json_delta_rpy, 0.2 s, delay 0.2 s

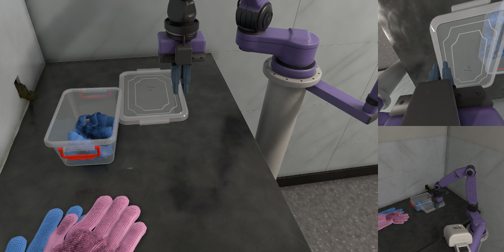R 373 -25 130, 2 1 -100, 91 -42 2, 11. Camera 680 451 495, -44 -62 -65, -83 56 2

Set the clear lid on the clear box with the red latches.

{"arm": {"position": {"x": 39.0, "y": -13.6, "z": -3.1}, "rotation": {"roll": 0.0, "pitch": -0.5, "yaw": -0.9}, "grip": 0.00}}
